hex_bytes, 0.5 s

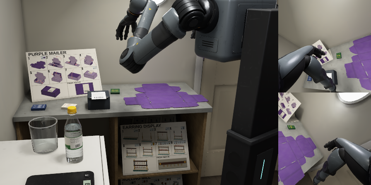R 367 240 1713, 0 100 0, -56 0 83, 96, tips 17 -13 122, 29 106 123, 6 107 125, -18 107 121. L -47 228 1523, 0 100 0, 56 0 -83, 96, tips 17 13 122, 29 -106 123, 6 -107 125, -18 -107 121. Base. Camera 1457, 1 33 95, 100 -2 0

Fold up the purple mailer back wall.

80C8058058008008000008008008008008008008008008008008008007F48078068008008000008008008008008008008008008008008008008017FF56B
